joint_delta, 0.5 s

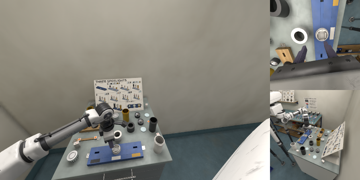R joints -56 93 83 134 -97 -93 23, 575 -69 974, 0 0 -100, -98 21 0, 59. Torso joints 672. Base. Camera 248 -44 1487, 75 -42 -51, -49 -87 0

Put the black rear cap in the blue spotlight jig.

R523499512302519487736500 T498
